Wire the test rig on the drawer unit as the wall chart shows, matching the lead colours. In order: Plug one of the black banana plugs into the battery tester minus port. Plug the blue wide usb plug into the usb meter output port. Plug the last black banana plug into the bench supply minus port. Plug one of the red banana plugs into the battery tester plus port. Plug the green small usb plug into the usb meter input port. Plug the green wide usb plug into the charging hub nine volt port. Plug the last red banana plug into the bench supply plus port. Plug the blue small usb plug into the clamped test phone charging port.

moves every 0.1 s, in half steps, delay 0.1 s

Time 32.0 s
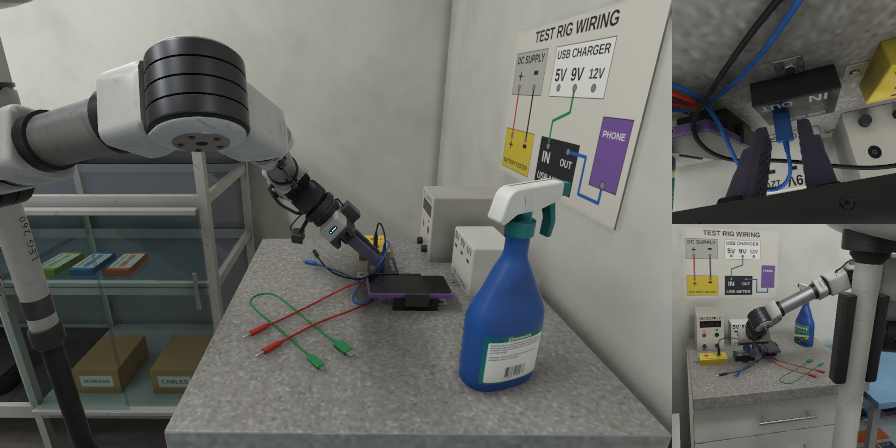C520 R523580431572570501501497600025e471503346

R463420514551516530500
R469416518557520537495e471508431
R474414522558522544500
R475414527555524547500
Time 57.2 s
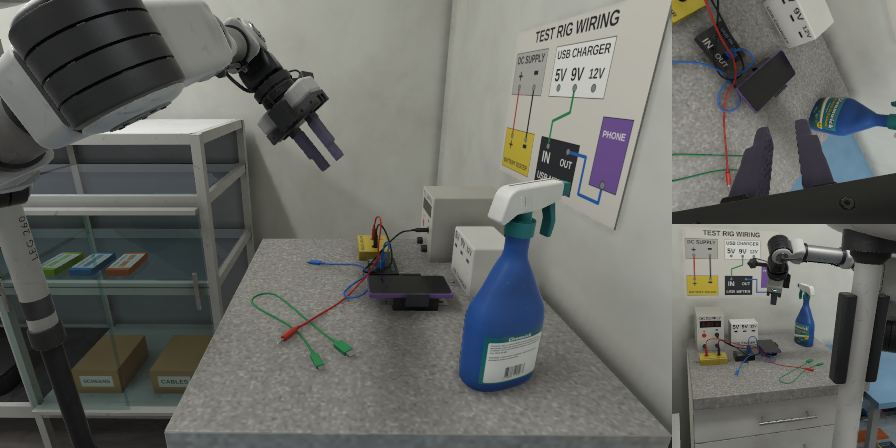C520 R502533408562577485566439456022e460498327

R474538411534570489500e455492444
R477554421533570487500e470514454
R479568432534570485500e477516465
R483580442532570482500e481506476
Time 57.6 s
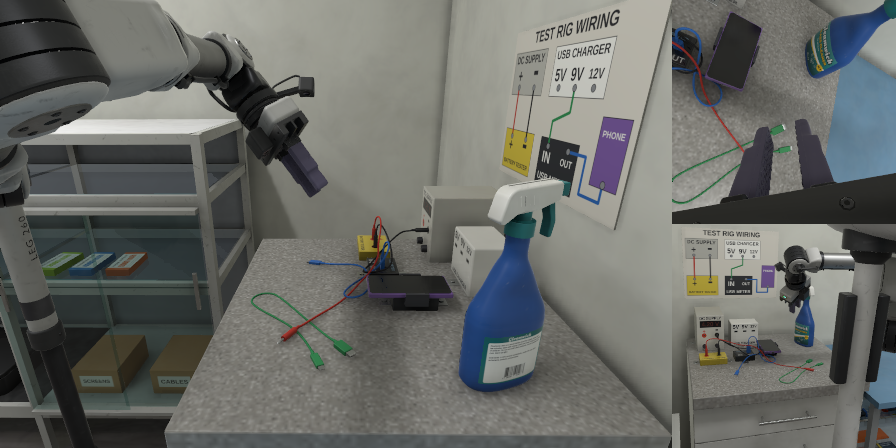C520 R498543392558577474529451418022e452499317

R485584449531570482500
R485584456531568480500e500518494
R487586456530568477500e502516494
R485586456529568475500e505522498
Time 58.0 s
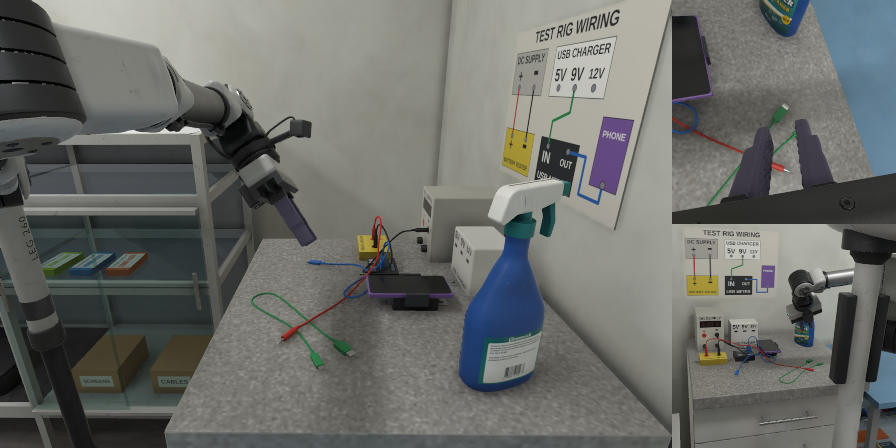C520 R495560382554576464479470407022e451501315

R484588458528568472500e510522502
R485586460528566472500e511526504
R488580463523560473500e514514509
R491564477515542482500e515514510
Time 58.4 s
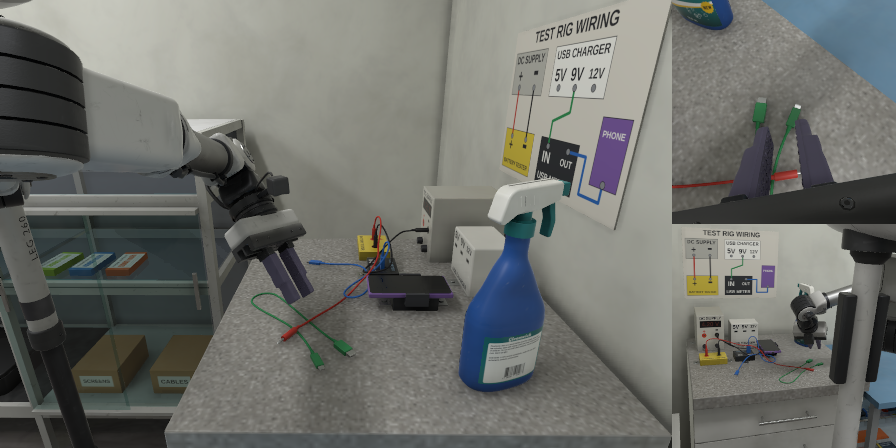C520 R492578374549574454436495423022e454506315

R497542490508522490500e512516507
R498522499e506514500
R500508500e502504501
hold
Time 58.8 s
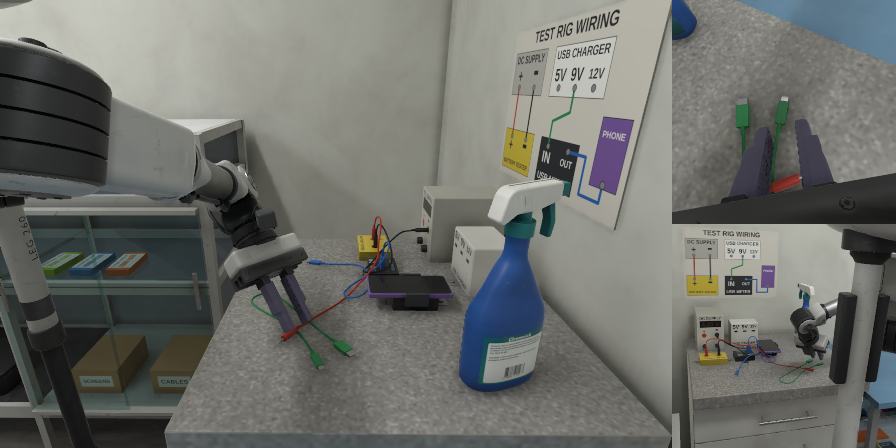C520 R492584372548574452428501430022e455508316

hold
R510506491500514500500
R522514483502528501500
R528520478501534503500e517506522
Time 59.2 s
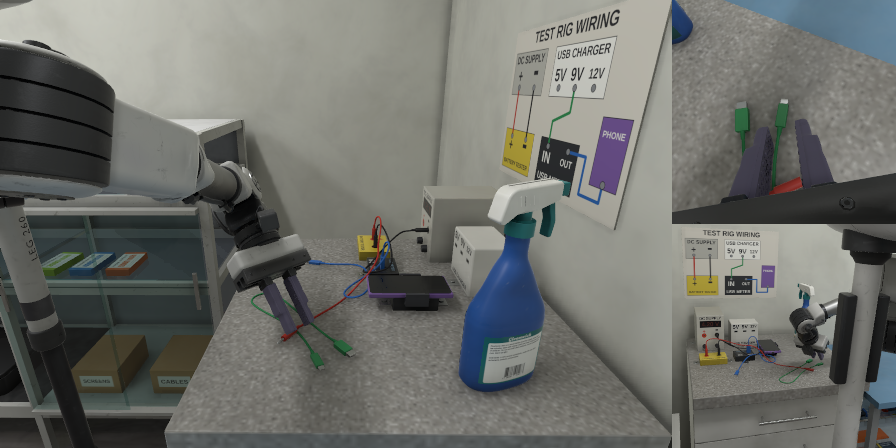C520 R494585371543574448422501437022e456510317

R526520478499534502500e519490524
R520522482498532499500e520500525
R515528484499530497500e519516522
R509532488498520499500e514524509
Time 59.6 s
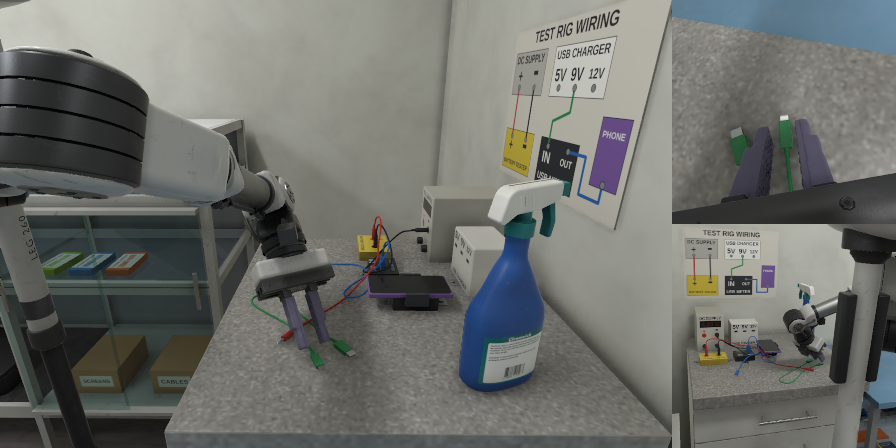C520 R498590367530574440410501457022e460511322

R505528493
R501516498
hold
hold
